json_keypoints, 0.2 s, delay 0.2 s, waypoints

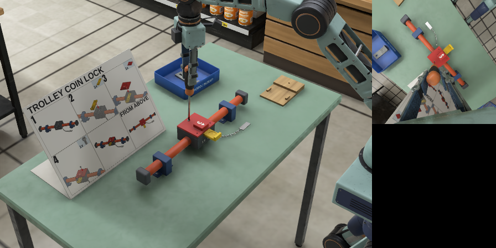R 623 140 1110, 0 1 -100, -89 45 0, 32. Base. Camera -248 1197 2025, 50 -60 -63, -77 -64 -1
{"arm": {"points": [623.0, 139.0, 1230.2, 646.3, 128.1, 1110.1, 599.8, 151.6, 1110.3]}, "base": [0.0, 0.0, 0.000]}

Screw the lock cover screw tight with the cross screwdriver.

{"arm": {"points": [621.2, 139.2, 1225.8, 633.1, 122.7, 1105.7, 610.7, 157.3, 1105.8]}, "base": [-0.4, -0.1, 0.000]}
